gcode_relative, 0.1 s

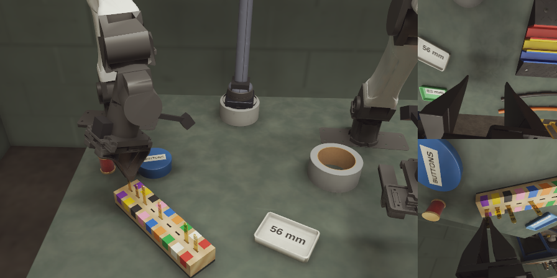R 340 -179 74, 28 -26 -93, 65 76 -1, 8. L 399 294 116, -1 -3 -100, 5 100 -3, 75. Camera 906 45 583, -80 -11 -59, -14 99 0

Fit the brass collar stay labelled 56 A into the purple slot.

T1 G91 G1 X-0.8 Y0.6 Z-3.8 A0.0 B-0.2 C0.0 S3.1
